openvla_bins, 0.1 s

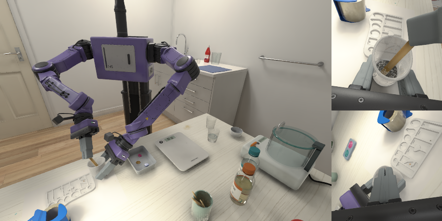R -283 161 543, 27 91 -30, -88 37 31, 1. L -254 230 568, -66 73 -17, -60 -38 71, 42. Camera 1243, 2 -89 -45

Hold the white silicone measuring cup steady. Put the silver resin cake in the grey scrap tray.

128 126 127 128 128 128 0 128 128 128 128 128 128 104
